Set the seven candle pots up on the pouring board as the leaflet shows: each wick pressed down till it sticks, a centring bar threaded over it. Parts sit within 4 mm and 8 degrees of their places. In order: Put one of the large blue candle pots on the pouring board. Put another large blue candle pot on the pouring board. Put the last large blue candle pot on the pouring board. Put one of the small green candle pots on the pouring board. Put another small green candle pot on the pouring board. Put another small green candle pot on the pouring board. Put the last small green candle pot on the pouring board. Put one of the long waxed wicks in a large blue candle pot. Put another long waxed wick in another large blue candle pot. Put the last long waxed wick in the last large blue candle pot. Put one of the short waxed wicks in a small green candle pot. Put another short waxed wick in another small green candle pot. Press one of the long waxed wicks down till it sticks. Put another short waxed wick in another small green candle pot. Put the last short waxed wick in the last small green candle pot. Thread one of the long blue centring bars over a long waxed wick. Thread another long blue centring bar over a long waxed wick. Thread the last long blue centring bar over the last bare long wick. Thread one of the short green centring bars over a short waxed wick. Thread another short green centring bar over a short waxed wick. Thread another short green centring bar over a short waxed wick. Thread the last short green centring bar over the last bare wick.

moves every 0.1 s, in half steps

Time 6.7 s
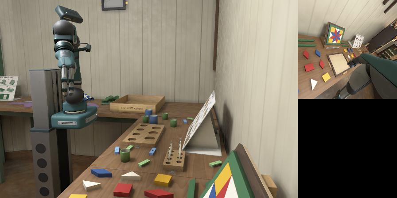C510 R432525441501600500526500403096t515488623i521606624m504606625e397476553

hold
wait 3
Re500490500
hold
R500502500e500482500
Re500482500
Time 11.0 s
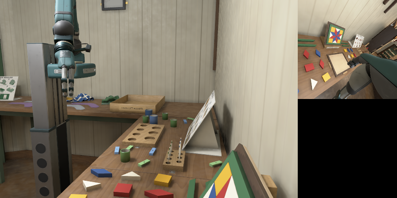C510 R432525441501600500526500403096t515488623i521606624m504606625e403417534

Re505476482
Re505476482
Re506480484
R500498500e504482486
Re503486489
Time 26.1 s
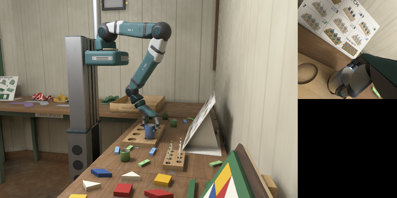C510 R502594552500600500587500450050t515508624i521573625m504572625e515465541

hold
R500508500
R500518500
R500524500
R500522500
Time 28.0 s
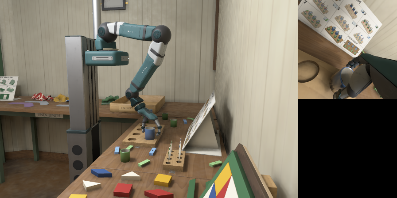C510 R502596552500600500587500450081t515499624i521594625m504595625e515468541

R498434536500486500500
R498448570500474500500
R498470590500464500500
R500486594500462500500
R499496592500460500500
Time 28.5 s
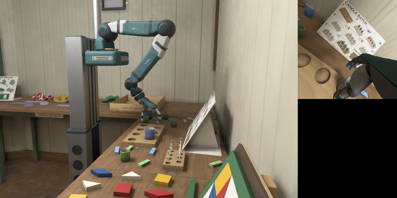C510 R502585568500600499596500471080t515499624i521594625m504595625e523461558

R498500589502460499500
R498502589502462499500
R498502589502462499500
R498500589500460500500
R497500587500460500500
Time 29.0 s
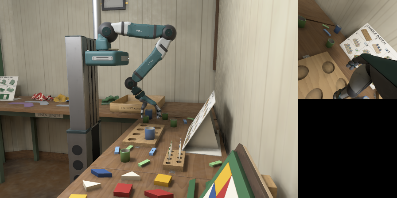C510 R502585590500600500600500506080t515499624i521594625m504595625e527462588

R498500589500460500500
R498500590502460499500
R498498595502462499500
R497498599501462502500
R497500606501460502500
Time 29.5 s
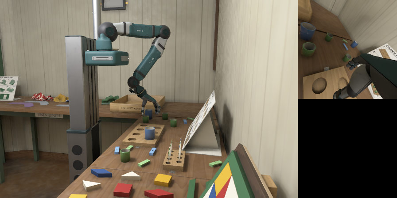C510 R501585613500600500592500540080t515499624i521594625m504595625e520457617

R496500610500460500500
R495500614502462499500
R496498618502466499500
R494498617501468502500
R495498619501470502500
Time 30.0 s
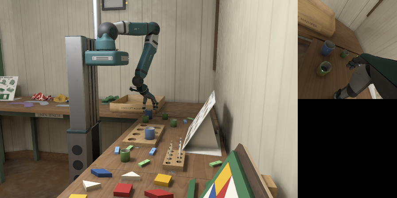C510 R501585642500600499574500567080t515499624i521594625m504595625e504449640

R495498619502474499500
R494500617502476499500
R494500617500478500500
R495502612500480500500
R494510596500486500500
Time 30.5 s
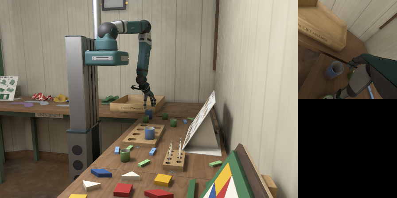C510 R500586672500600499558501581080t515499624i521594625m504595625e490445651

R496518575502490501500
R496514541502494499500
R498504515
hold
hold
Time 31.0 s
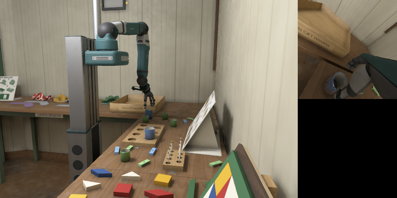C510 R500588682500600500554500584080t515499624i521594625m504595625e487447654

R499530498
R499556498
R501560498
R502544499
R500524500
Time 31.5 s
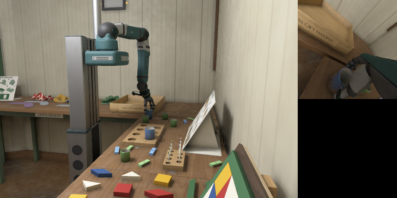C510 R500599681500600500554500584080t515499624i521594625m504595625e488458655

hold
hold
hold
Rt500506500i500495500m500495500
hold
Rt500506500i500495500m500495500
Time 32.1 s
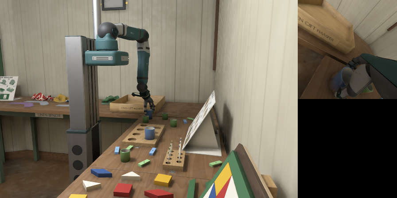C510 R500600682500600500554500584071t515504624i521590625m504590625e488459655

Rt500506500i500495500m500495500
Rt500506500i500495500m500495500
Rt500505500i500495500m500495500
Rt499500500i500495500m500495500
Ri500495500m500495500
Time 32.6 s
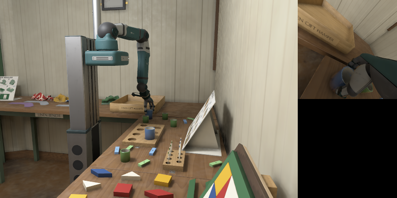C510 R500600682500600500554500584058t515509624i521582625m504583625e488459655

Rt500499500i500495500m500495500
Ri500495500m500495500
Ri500495500m500495500
Ri500499500m500495500
Rt500502500i500499500m500501500
Rt500514499i500493499m500498499
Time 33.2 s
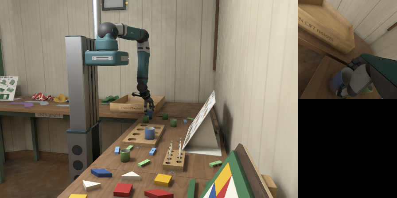C510 R500600682500600500554500584053t515509624i521577625m504577625e488459655

Rt501525497i500486497m500494498
Rt502531495i499481496m500491498
R501482498m500490498
R501454498500502500500t502531494i499480495m501488497
R504432480500504500500t502530494
R508426450500510500500
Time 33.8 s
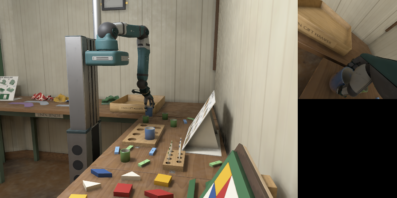C510 R500592680500600500555500584050t515511624i521576625m504577625e488451654

R511442421500514500500
R516466403500520500500
R519488392498522501500
R520496389498524501500
R518500388498526501500
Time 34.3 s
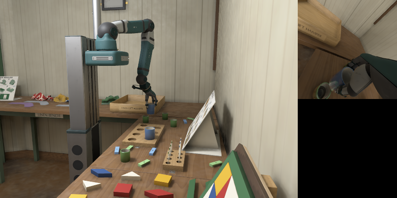C510 R504584656500600500568500573050t515511624i521576625m504577625e498444645

R520500387500530500500
R520500387500532500500
R520502387500532500500
R520500387498534501500
R520500387498536501500
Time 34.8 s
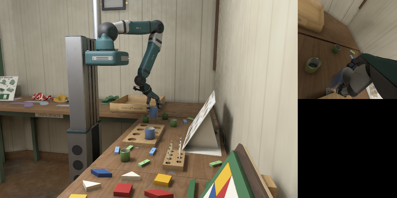C510 R508584628499600500586500551050t515511624i521576625m504577625e514449627

R520504389499538498500
R520514394499538498500
R516528409498532501500
R511542434498524501500
R507540460498514501500
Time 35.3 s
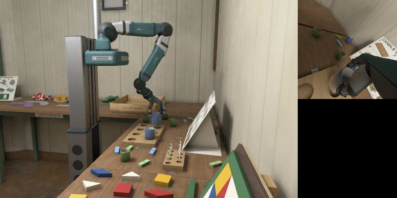C510 R512589605499600501597500524050t515511624i521576625m504577625e524457604

R503522482
R502504493
R501498498499500498500
hold
hold
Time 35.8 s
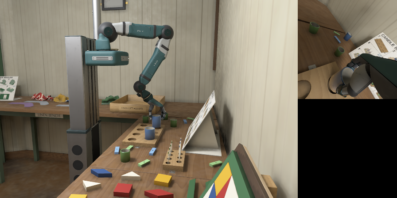C510 R513592603500600500598500522050t515511624i521576625m504577625e525460602

R499508498
R499516498
R499520498
R500518500
R500518500
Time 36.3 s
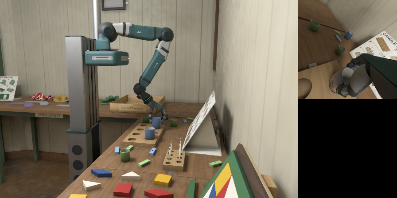C510 R513595603500600500598500522050t515511624i521576625m504577625e525464602

R500518500
R499512498
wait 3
R500502500t501516498i499490498m500494499
Rt499500500i500499500m500499500
Rt500498500i500502500m500502500
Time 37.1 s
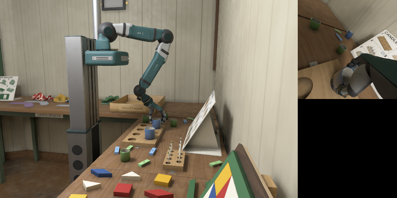C510 R513598603500600500598500522051t515510624i521576625m504577625e525466601

Rt500497500i500504500m500504500
Rt500492500i500512500m500511500
Rt500487500i500518500m500517500
Rt500492500i500513500m500512500
hold
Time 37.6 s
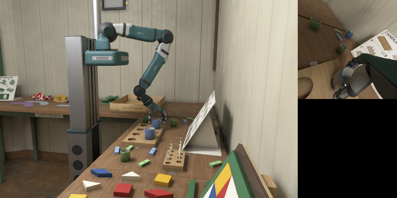C510 R513598603500600500598500522081t515498624i522594625m504593625e525467601

Rt500501500
Rt500501500
R500484500
R500454500
R515436508
R543438524500496500500
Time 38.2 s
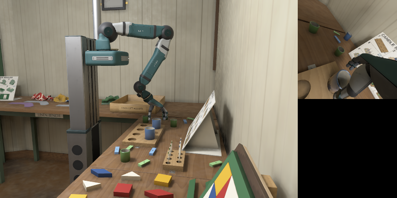C510 R514590603500600500598500522080t515499624i522595625m504594625e525459602

R571456541500492500500
R587476551500490500500
R594490553500492500500
R594496555500492500500
R594498555500494500500
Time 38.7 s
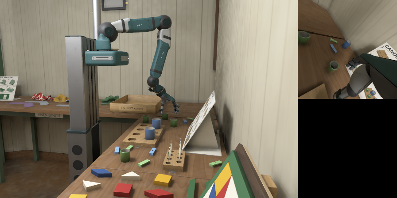C510 R535584615500600500596500529081t515499624i522595625m504594625e522444607

R594500555500494500500
R596498554500494500500
R596498554
R594498555500496500500
R594500553500496500500
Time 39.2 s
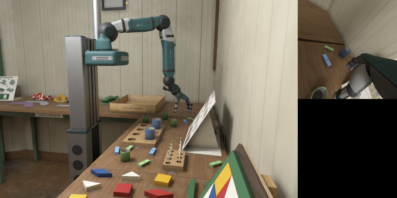C510 R560584629499600500594501533081t515499624i522595625m504594625e520445611

R594500553499496498500
R594500555501496498500
R594498555
R594498553502498499500
R594500553500498500500
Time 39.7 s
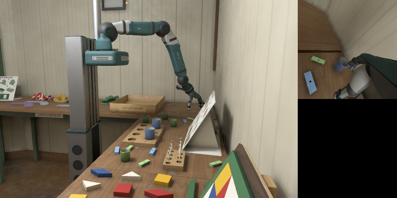C510 R584584643499600500593501536081t515499624i522595625m504594625e521454614

R594502553499496498500
R584510548
R568522538
R543522524
R520512511501500498500
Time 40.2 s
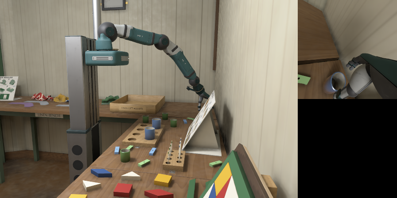C510 R603588654499600500593501538081t515499624i522595625m504594625e520473615

hold
hold
hold
hold
R489530499
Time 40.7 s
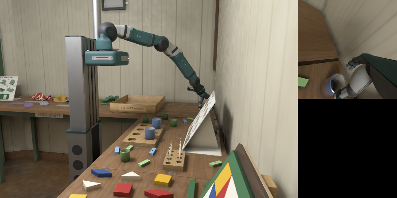C510 R604588654500600500593500538081t515499624i522595625m504594625e519475615

R481556500
R485560498500498500500
R496544499
R500526500
hold
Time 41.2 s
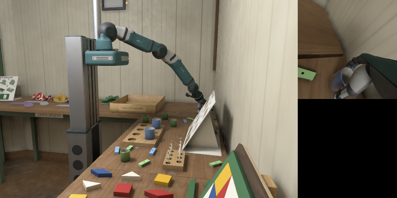C510 R601600654500600500592500539081t515499624i522595625m504594625e517487615

hold
hold
Rt500505500i500495500m500495500
hold
Rt500505500i500495500m500495500
Rt500505500i500495500m500495500
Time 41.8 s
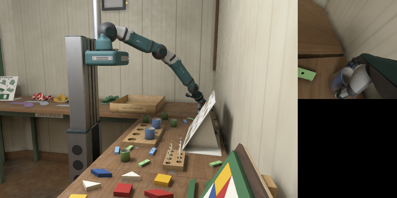C510 R601600654500600500592500539071t515503624i522590625m504589625e517487615

Rt500505500i500495500m500495500
Rt500505500i500495500m500495500
Rt500504500i500495500m500495500
Rt500504500i500495500m500495500
Rt500504500i500495500m500495500
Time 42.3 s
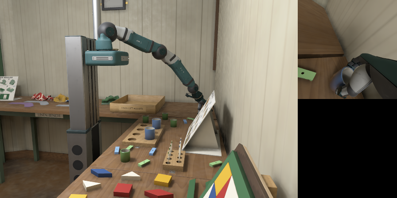C510 R601600654500600500592500539057t515510624i521582625m504581625e517487615

Rt500499500i500495500m500495500
Ri500495500m500495500
Rt500505500i500498500m500499500
Rt501519498i499493499m500498499
Rt502530495i499486497m500494498
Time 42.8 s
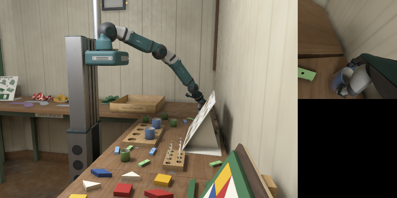C510 R601600654500600500592500539052t516511624i521578625m504578625e517487615

R499482498t502530494i499483497m500491498
R499450498t502530494i499480496m500488498
R487426485500502500500
R462422464500504500500m501488497
R438440442501506502500
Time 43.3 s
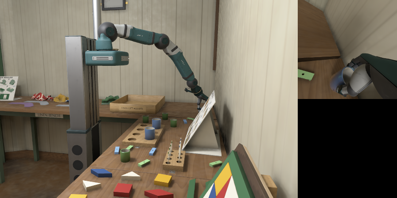C510 R598588651501600500593499537049t516513624i521577625m503578626e520467615

R421468428499506502500
R415492421499508502500
R413498420499508502500
R413500422500508500500
R413500420500510500500
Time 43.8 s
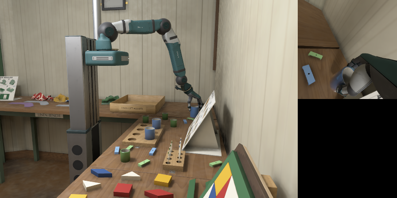C510 R577584632501600500595499531049t516513624i521577625m504577625e522448610

R413502420499510502500
R413500422499510502500t501531493i500481496
R412500424499512502500
R410500423501512502500
R410502423500514500500
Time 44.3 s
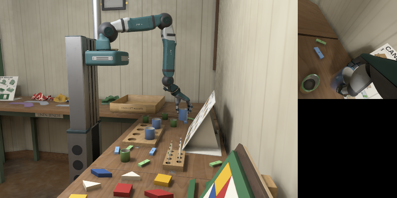C510 R554583612500600500598500521049t515513624i522577625m504578625e523443601

R410502425500514500500
R410502425499516502500
R408500426499516502500
R407500428498518501500
R407500428500520500500
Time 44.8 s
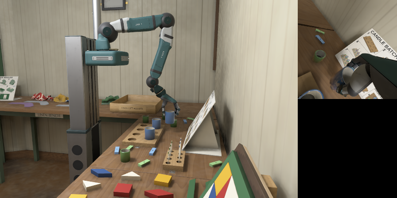C510 R531584594500600500600500507049t515513624i522577625m504578625e525446590

R406506431500522500500
R406514432500524500500
R418528444498522501500
R439542458499518502500
R465540475
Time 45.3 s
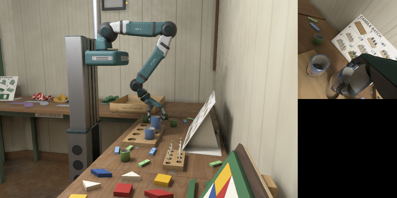C510 R509589580500600500599500488049t515513624i522577625m504578625e526461574

R484522490500504500500
hold
hold
hold
hold
R499508498500500500500
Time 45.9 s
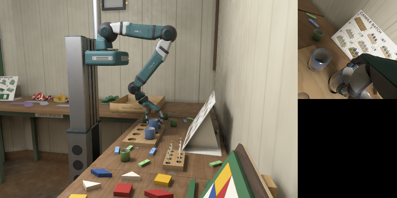C510 R507592578500600500599500486049t515513624i522577625m504578625e526465572

R498516499
R498518499
R498518501t503531493
R500520500
R500518500
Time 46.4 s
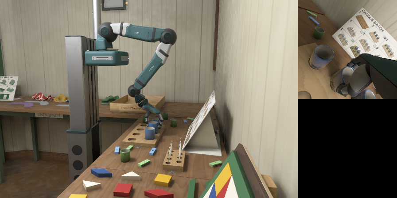C510 R507597578500600500599500486049t515513624i522577625m504578625e526470572

R499510498
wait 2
R500502500
Rt502523496i499485497m500491498
Rt500508499i500495499m500497499
Rt500499500i500501500m500501500
Rt500497500i500503500m500503500
Rt500496500i500505500m500505500
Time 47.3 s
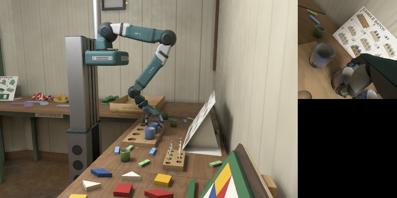C510 R507598578500600500599500486055t516510624i522580625m504580625e526471572

Rt500487500i500515500m500515500
Rt500490500i499513500m500512500
Rt500495500i499507500m500507500
R500496500
R500472500
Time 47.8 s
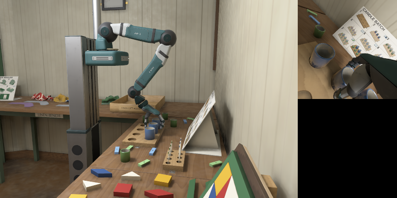C510 R507597578500600500599500486077t516501624i521592626m504592625e526471572

R503446503500498500500
R518436524500490500500
R536444548500478500500
R551464570500472500500
R560482580500470500500
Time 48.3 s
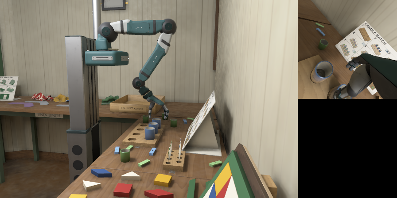C510 R515585588500600500600500502077t516501625i521592626m504593625e527455582

R562494586500470500500
R562498586500472500500
R562500588500476500500
R562500588500478500500
R560500588500480500500
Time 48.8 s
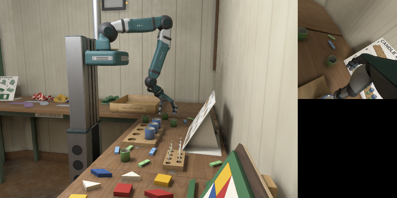C510 R531585610500600500597500525077t516501625i521592626m504593625e523446602

R562502588500480500500
R559514584500484500500
R553528578502486499500
R538542555502490499500
R523548533
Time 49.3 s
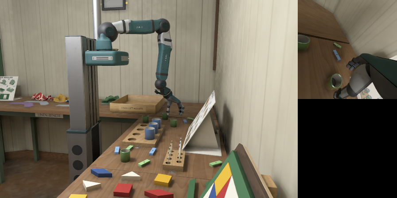C510 R544591628499600500593501537077t516501625i521592626m504593625e520449614

R508534512
hold
R498500501
hold
R498504501t499505500i500496500m500496500
